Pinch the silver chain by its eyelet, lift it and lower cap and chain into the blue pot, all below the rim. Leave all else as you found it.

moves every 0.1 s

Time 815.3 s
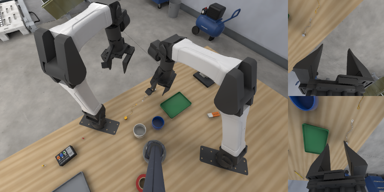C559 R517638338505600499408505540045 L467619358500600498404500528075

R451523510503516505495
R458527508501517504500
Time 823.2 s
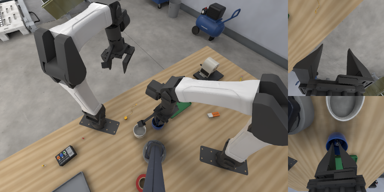C559 R519652304503600497430505571016 L467619358500600498404500528075

R499463501501500500529
R499456501
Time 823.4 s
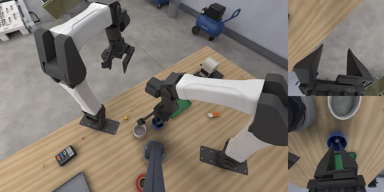C559 R519646304504600496430506571029 L467619358500600498404500528075

R499458501502500502540
R499468500501500502530
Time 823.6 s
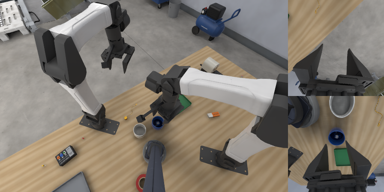C559 R519638304504600497430505571066 L467619358500600498404500528075

R499479500501500501500
hold
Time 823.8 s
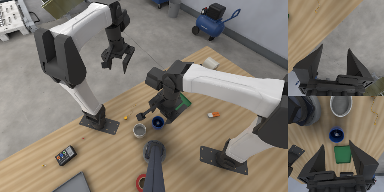C559 R519635304504600497430505571075 L467619358500600498404500528075

R498493500
hold
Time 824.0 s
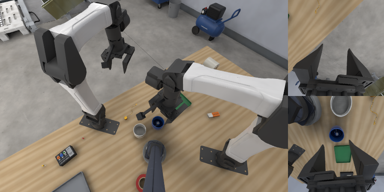C559 R519634304504600497430505571075 L467619358500600498404500528075

hold
hold
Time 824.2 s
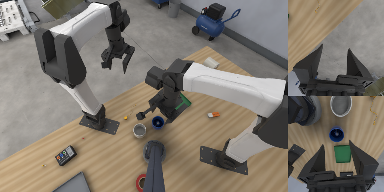C559 R519634304504600497430505571075 L467619358500600498404500528075

hold
hold
